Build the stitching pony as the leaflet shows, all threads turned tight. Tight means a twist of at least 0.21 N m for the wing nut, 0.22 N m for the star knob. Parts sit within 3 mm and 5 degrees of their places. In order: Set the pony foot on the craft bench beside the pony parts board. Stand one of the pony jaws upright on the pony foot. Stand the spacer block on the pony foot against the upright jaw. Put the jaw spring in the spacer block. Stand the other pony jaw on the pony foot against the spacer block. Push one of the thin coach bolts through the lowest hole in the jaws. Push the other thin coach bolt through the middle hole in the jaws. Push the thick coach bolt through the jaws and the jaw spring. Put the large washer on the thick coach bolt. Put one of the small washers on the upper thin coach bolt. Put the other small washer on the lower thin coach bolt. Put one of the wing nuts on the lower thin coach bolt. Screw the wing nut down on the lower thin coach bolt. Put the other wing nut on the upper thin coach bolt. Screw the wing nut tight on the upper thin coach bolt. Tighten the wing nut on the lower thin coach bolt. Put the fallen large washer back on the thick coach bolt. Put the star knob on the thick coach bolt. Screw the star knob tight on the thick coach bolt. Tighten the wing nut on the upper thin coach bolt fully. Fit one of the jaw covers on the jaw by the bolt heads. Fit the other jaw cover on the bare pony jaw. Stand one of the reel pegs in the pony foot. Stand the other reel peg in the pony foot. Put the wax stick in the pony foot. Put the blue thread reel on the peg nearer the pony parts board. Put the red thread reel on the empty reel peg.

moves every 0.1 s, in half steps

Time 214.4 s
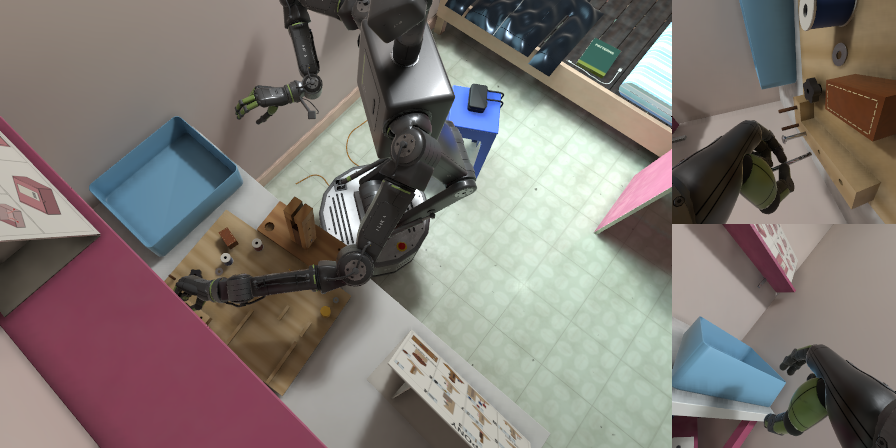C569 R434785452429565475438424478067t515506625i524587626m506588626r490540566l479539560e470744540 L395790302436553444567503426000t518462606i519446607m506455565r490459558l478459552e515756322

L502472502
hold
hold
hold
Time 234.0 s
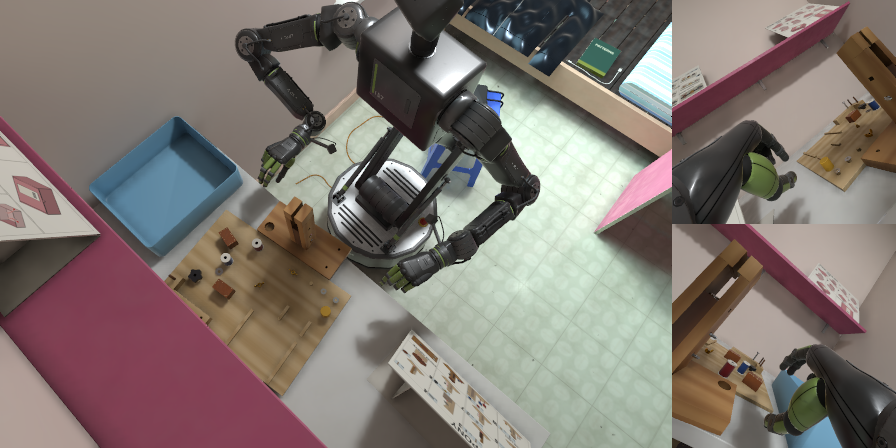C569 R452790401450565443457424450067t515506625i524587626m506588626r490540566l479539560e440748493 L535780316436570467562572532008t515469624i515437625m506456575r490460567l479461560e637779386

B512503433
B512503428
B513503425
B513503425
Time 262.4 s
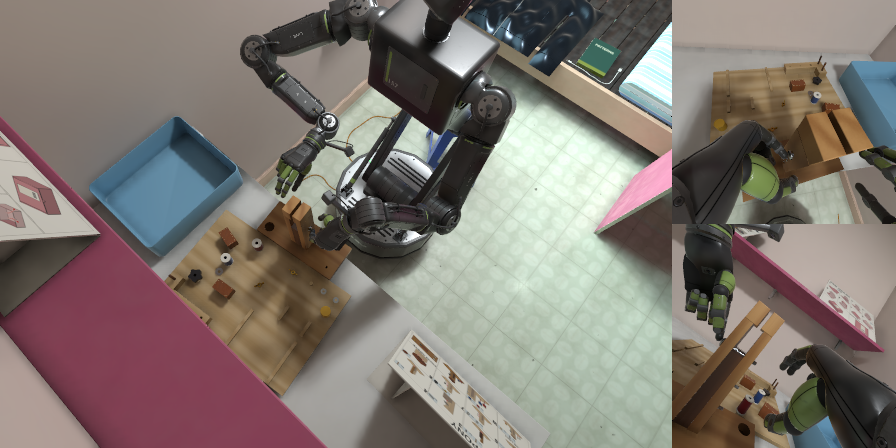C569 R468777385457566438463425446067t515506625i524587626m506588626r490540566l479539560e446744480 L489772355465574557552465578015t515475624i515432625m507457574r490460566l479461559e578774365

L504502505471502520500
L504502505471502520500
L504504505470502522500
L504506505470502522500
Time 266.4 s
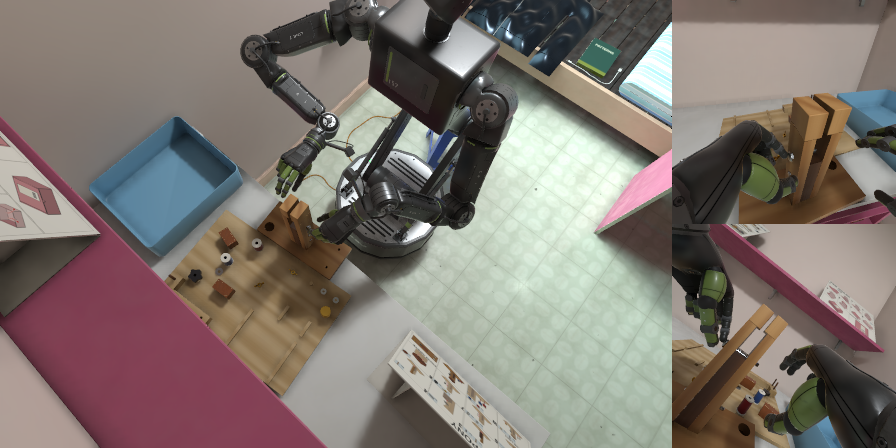C569 R468777385457566438463425446067t515506625i524587626m506588626r490540566l479539560e446744480 L488774356446579529557509582015t515475624i515432626m507457574r490460566l479461559e590784372

L500494500519500485500
L497492501518498487500
L497494501518498487500
L498494499518500487500
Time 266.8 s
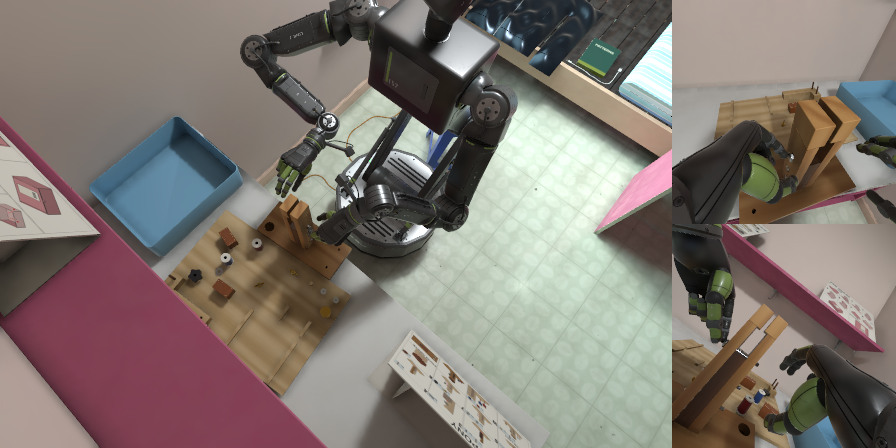C569 R468777385457566438463425446067t515506625i524587626m506588626r490540566l479539560e446744480 L488773356454579540556491583015t515475624i515432626m507457574r490460566l479461559e584781369

L500494500521500486500
L499494502521500486500
L499494502518500487500
L497494501518500487500
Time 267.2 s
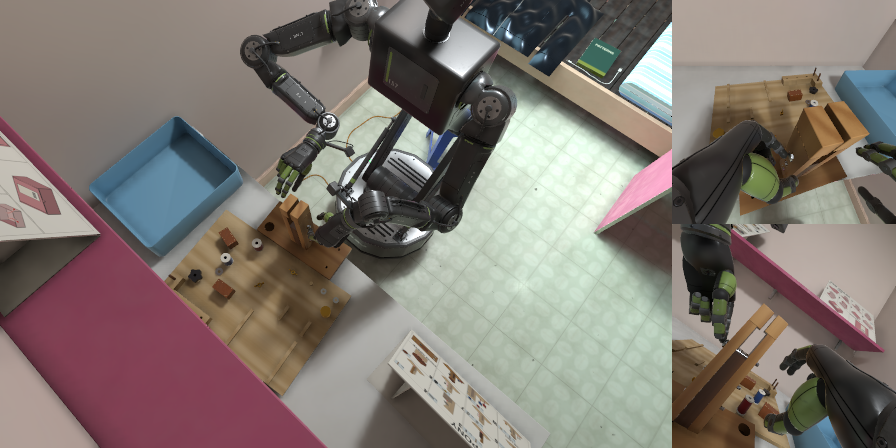C569 R468777385457566438463425446067t515506625i524587626m506588626r490540566l479539560e446744480 L488772356461576552554473580016t515475624i515431626m507457574r490460566l479461559e579777367

L497496501518498487500i501503499
L499496502518498487500i501504499e487476482
L498496504516500488500e495474477
L499496502511500492500
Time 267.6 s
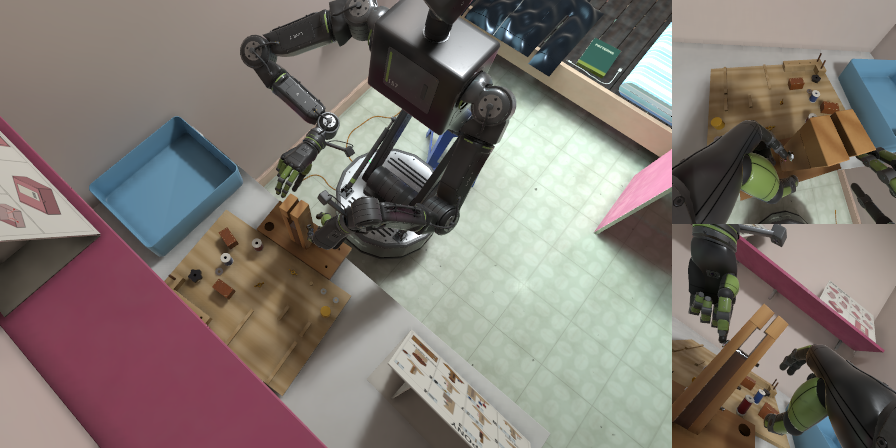C569 R468777385457566438463425446067t515506625i524587626m506588626r490540566l479539560e446744480 L488771356468572561550458576015t515475624i515432625m507457574r490460566l479461559e575772363

L500496504506500497500
hold
L500498504i501504500e503496495
hold
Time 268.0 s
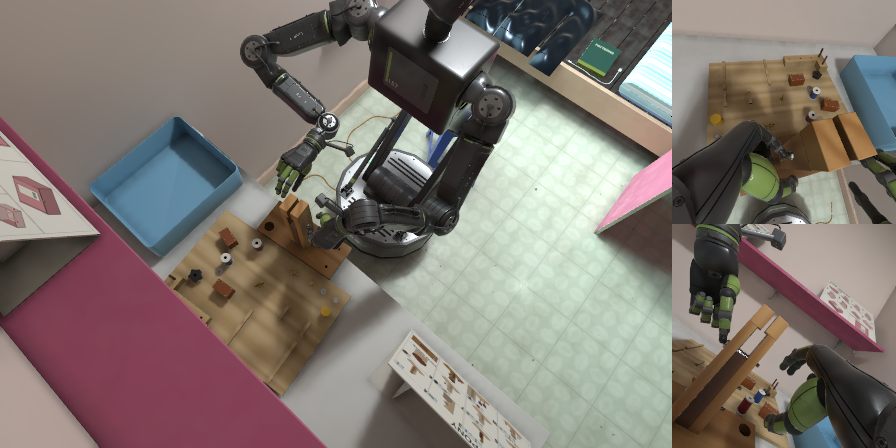C569 R468777385457566438463425446067t515506625i524587626m506588626r490540566l479539560e446744480 L488771356469571563549455575015t515475624i515431625m507457574r490460566l479461559e575771362

hold
hold
L505498503498502504500
L511496504493502505500i501505499
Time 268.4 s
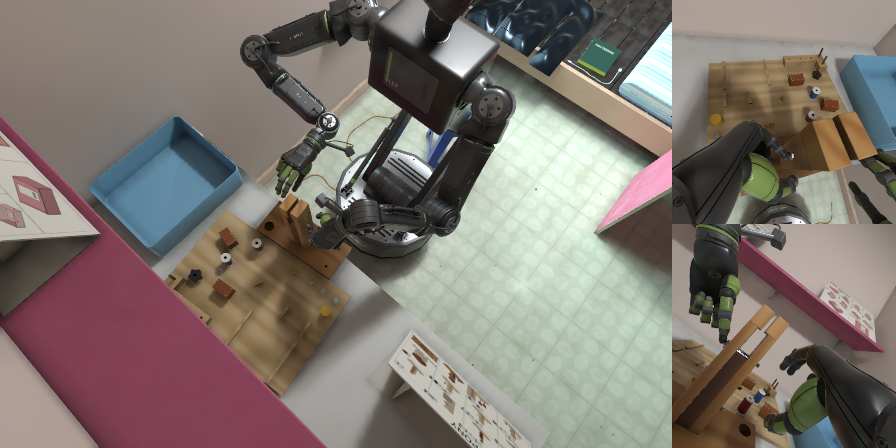C569 R468777385457566438463425446067t515506625i524587626m506588626r490540566l479539560e446744480 L488771356469571563549455574015t515475624i515432626m507457574r490460566l479461559e576771362

L511498504486502508500
L505500503481500515500i500501499
L504504502474500518500i499497500
L505504503471502520500i499496501
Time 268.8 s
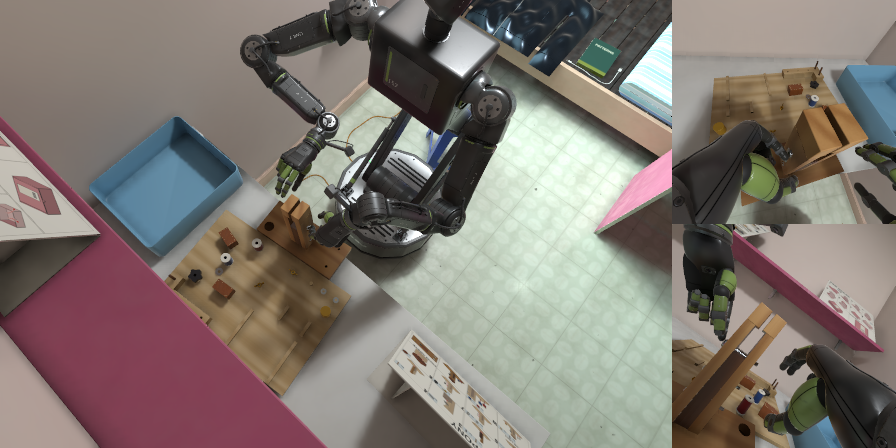C569 R468777385457566438463425446067t515506625i524587626m506588626r490540566l479539560e446744480 L489772356462576553553471580013t515475624i516436625m507457574r490460566l479461559e581774363

L504504505471502520500
L504504505471502520500
L504504505470502522500
L504504505470502522500
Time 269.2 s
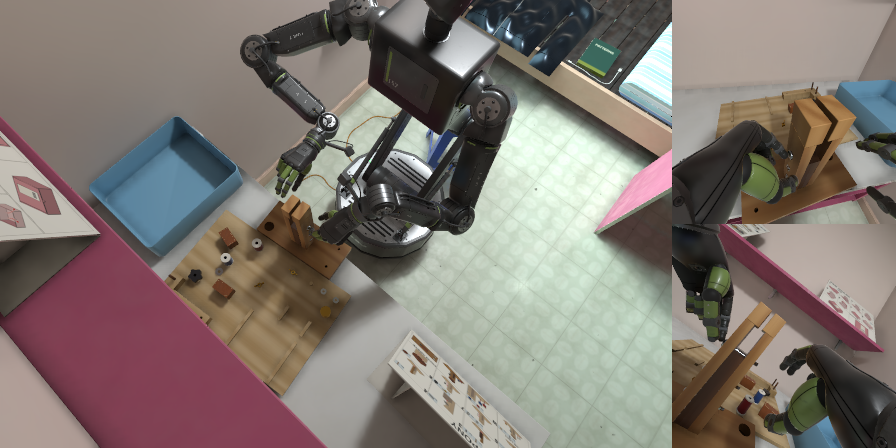C569 R468777385457566438463425446067t515506625i524587626m506588626r490540566l479539560e446744480 L489773356451579536557498582015t515474624i515433626m507457574r490460566l479461559e590780367

L504504505471502520500
L504504505471502520500
L504506505470502522500
L504506505470502522500
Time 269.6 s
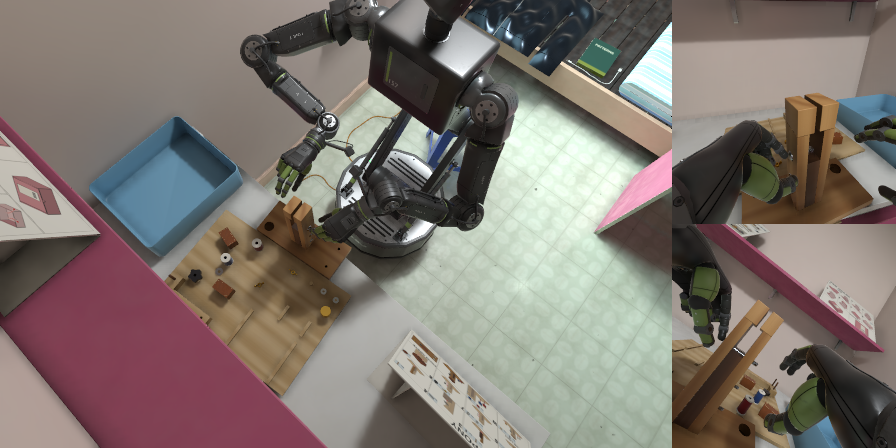C569 R468777385457566438463425446067t515506625i524587626m506588626r490540566l479539560e446744480 L490775356439577518556525579015t515474624i515432626m507457574r490460566l479461559e598785372

L504506505471502520500
L504508505471500520500
L503508504471500520500
L503508504471502520500i500500499
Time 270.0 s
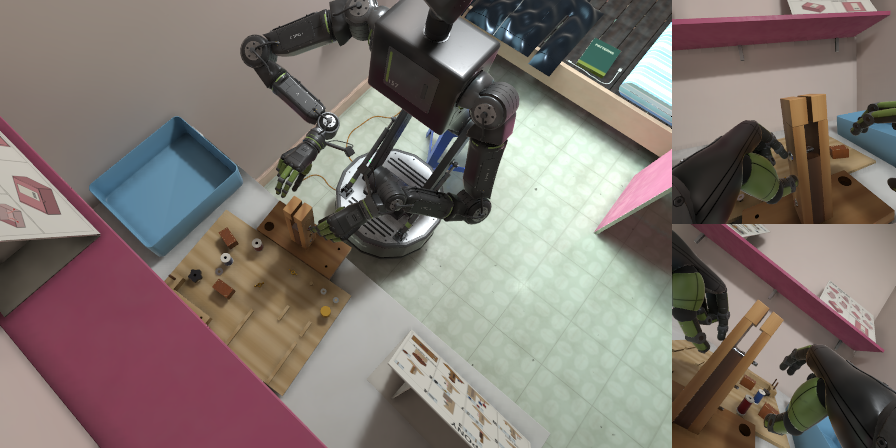C569 R468777385457566438463425446067t515506625i524587626m506588626r490540566l479539560e446744480 L490776355428569502550550570015t515474624i515432626m507457574r490460566l479461559e606789379

L503508504470502522500
L504508505470502522500
L504508505472502521500
L503506504473502520500
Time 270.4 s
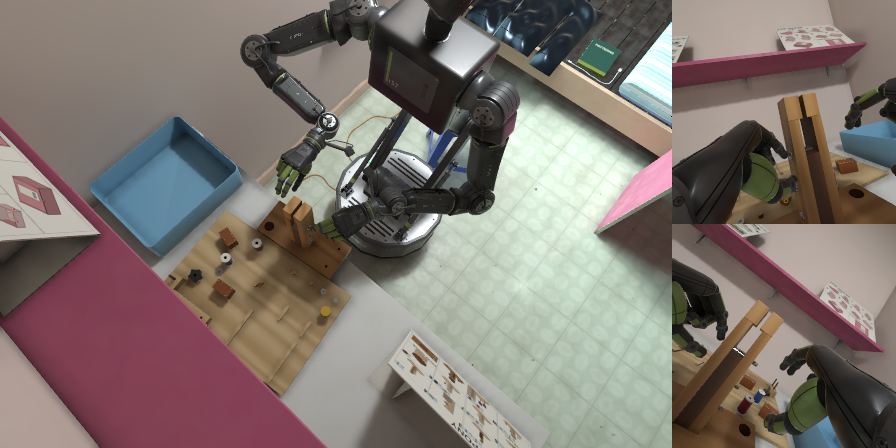C569 R468777385457566438463425446067t515506625i524587626m506588626r490540566l479539560e446744480 L490778355418556489542572556015t515475624i515432625m507457574r490460566l479461559e611793389

L498506504479502514500
L495504504486500508500i500500501
L495500504498500504500
L497496505506500497500
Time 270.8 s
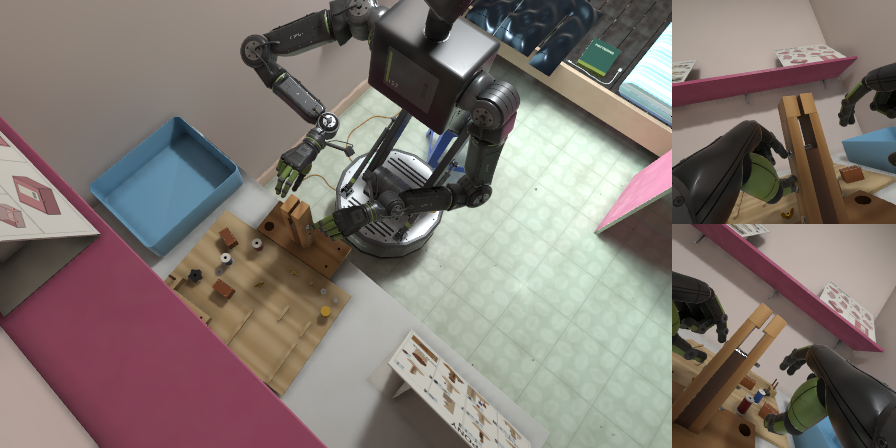C569 R468777385457566438463425446067t515506625i524587626m506588626r490540566l479539560e446744480 L489779356414549484537580548015t515475624i515432626m507457574r490460566l479461559e610795395

L498492504514500492500
L499492502517498489500
L498492499518498487500
L500490500518500487500i500500499
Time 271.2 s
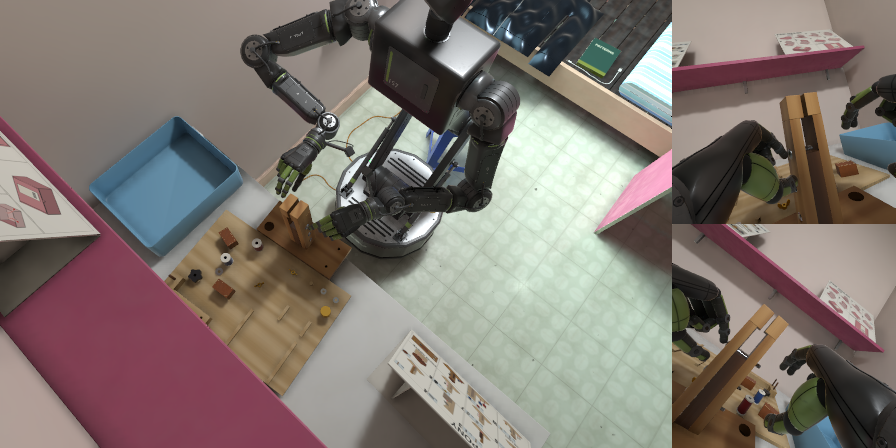C569 R468777385457566438463425446067t515506625i524587626m506588626r490540566l479539560e446744480 L489778356418557490542571557015t515475624i515432626m507457574r490460566l479461559e609794390

L500492500519500485500
L500492500519500485500e488484464
L500492500518498487500e487484466
L500492500518498487500e484486471
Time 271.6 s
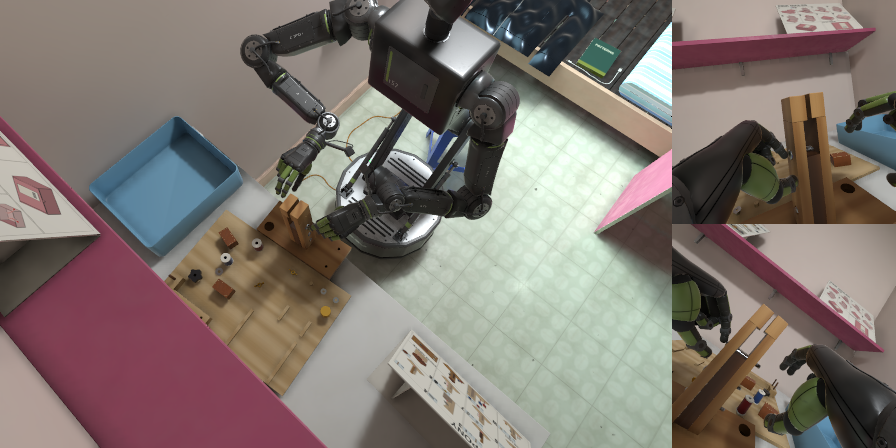C569 R468777385457566438463425446067t515506625i524587626m506588626r490540566l479539560e446744480 L488777356424565498548557567015t515475624i515432625m507457574r490460566l479461559e607791382

L500492500518500487500
L500490500518500487500
L500492500518498487500i500500501
L498492499518498487500
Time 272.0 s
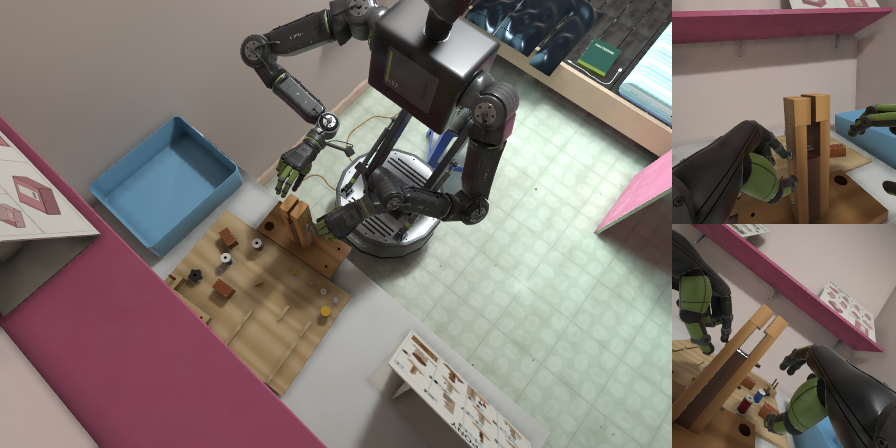C569 R468777385457566438463425446067t515506625i524587626m506588626r490540566l479539560e446744480 L488776357431572508552542574015t515475624i515432625m507457574r490460566l479461559e602788377

L498492499519500485500
L500492500519500485500
L500492500518500487500
L500494500518498487500
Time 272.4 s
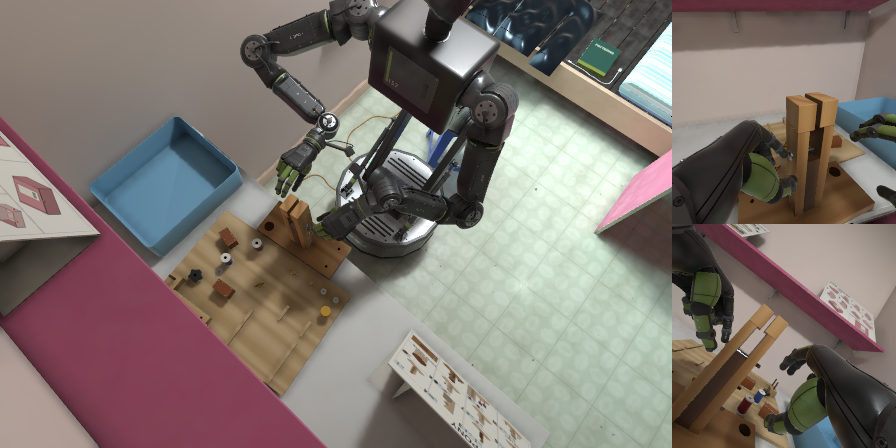C569 R468777385457566438463425446067t515506625i524587626m506588626r490540566l479539560e446744480 L488775357439577518556526579015t515475624i515432626m507457574r490460566l479461559e597785373

L498492499518498487500
L498492499518500487500
L500494500518500487500
L500494500518500487500i500501499
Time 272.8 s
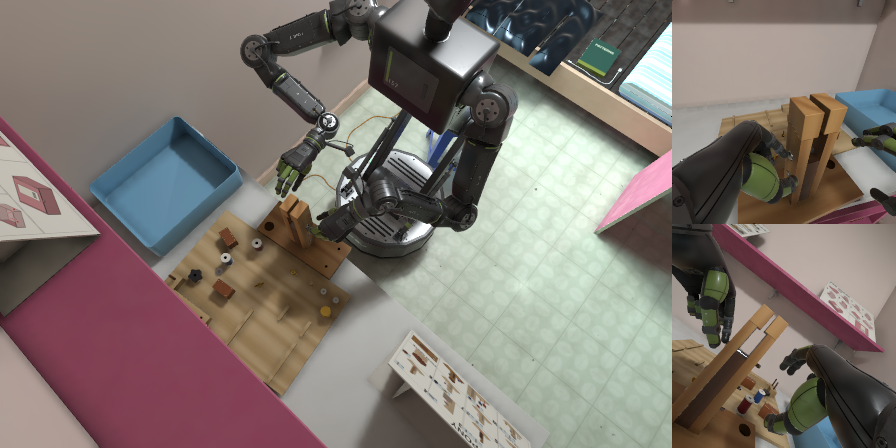C569 R468777385457566438463425446067t515506625i524587626m506588626r490540566l479539560e446744480 L488774357446579529557509582015t515475624i515432626m507457574r490460566l479461559e591782370

L500494500519498485500
L500494500519498485500
L498492499520500488500
L498492499518500487500
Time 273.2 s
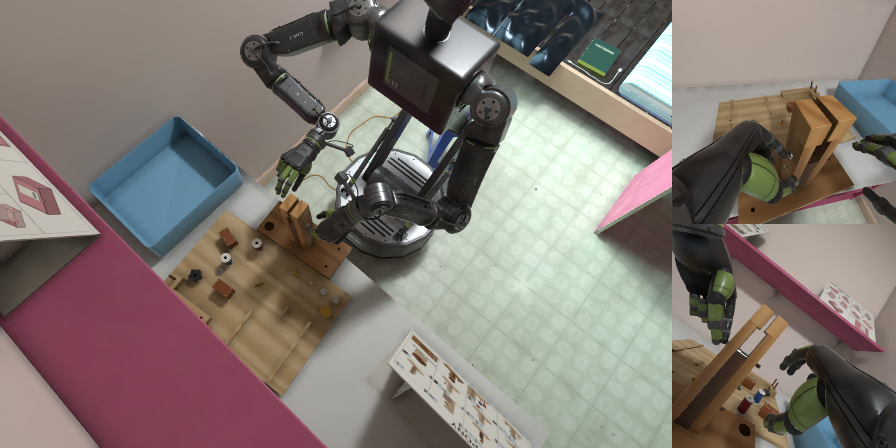C569 R468777385457566438463425446067t515506625i524587626m506588626r490540566l479539560e446744480 L488773357454579541556491582015t515475624i515432625m507457574r490460566l479461559e586779367

L500494500518500487500
L500494500518498487500
L500494500518498487500i500502500
L500494500518500487500
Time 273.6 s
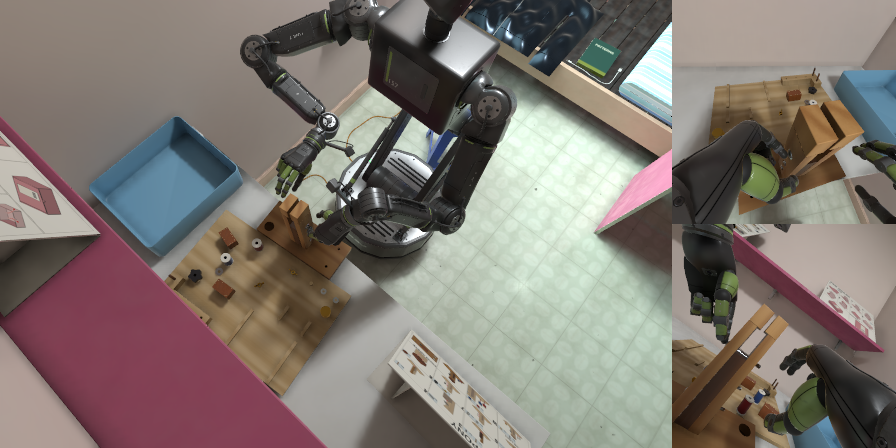C569 R468777385457566438463425446067t515506625i524587626m506588626r490540566l479539560e446744480 L488772357461577551554474580015t515475624i515432625m507457574r490460566l479461559e580776365

L498496499518500487500
L498496499518498487500
L499496502515498490500
L499496502511500492500
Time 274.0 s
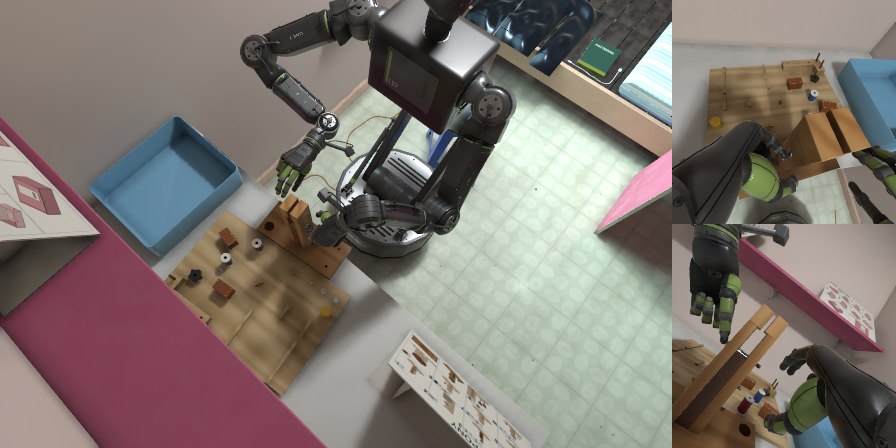C569 R468777385457566438463425446067t515506625i524587626m506588626r490540566l479539560e446744480 L488771357468572561550459576015t515475624i515432625m507457574r490460566l479461559e575772364

hold
hold
Li501501500
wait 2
Ri499501500m500499499
Rt500496500i498506500m499488496
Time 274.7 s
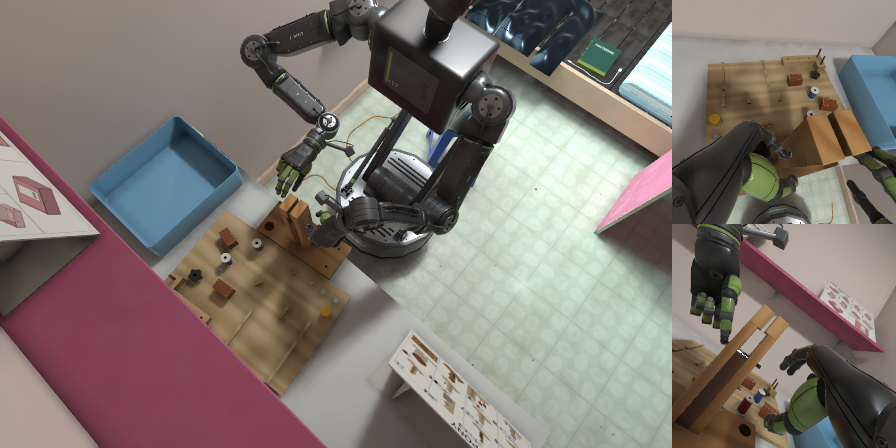C569 R468777385457566438463425446067t515506625i523588626m506587625r490540566l479539560e446744480 L488771357469571563550456575015t515475624i515432625m507457574r490460566l479461559e575771364

Rt500489500i495512500m498466480
Rt500484499i494515499m499460462
Rt500486498i493512498m501471459
Ri496506498
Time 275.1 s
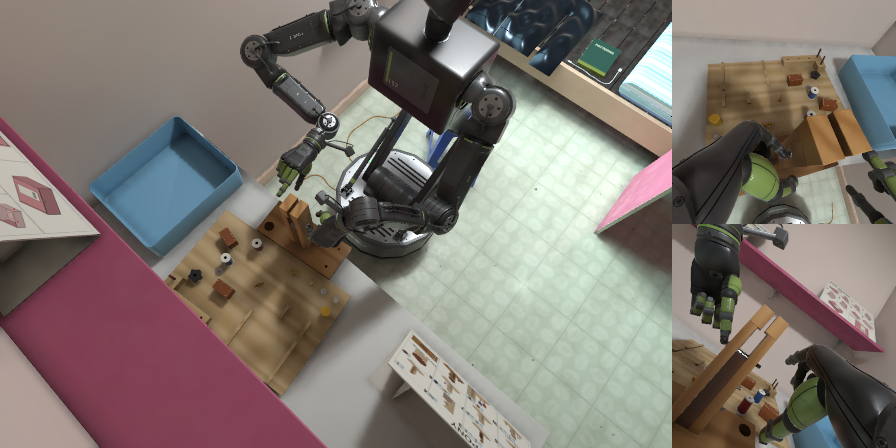C569 R468777385457566438463425446070t515490624i516605624m506545584r490540566l479539560e446744480 L488771357469571563549456575015t515475624i515432625m507457574r490460566l479461559e574771364

Rm501497489
Rm500499494
Rm500500495
hold
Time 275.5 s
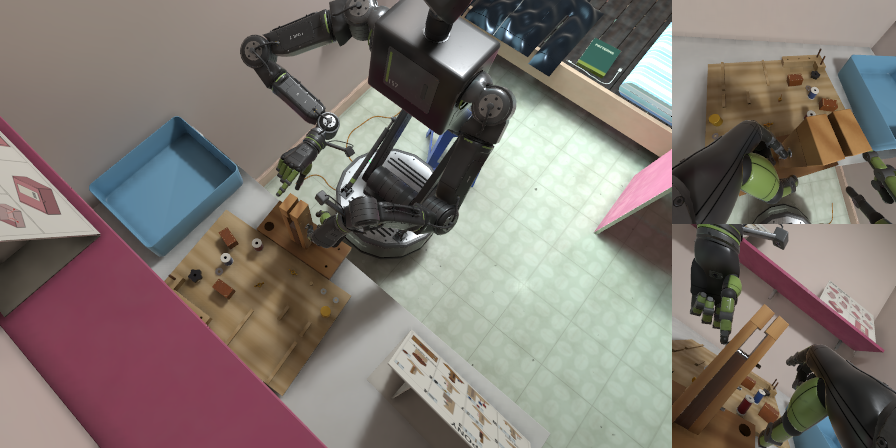C569 R468777385457566438463425446071t515488623i515603625m506544575r490540566l479539560e446744480 L488771357469571563549456575015t515475624i515432625m507457574r490460566l479461559e574771364

hold
hold
hold
Li500501501
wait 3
Li501500499
hold
hold
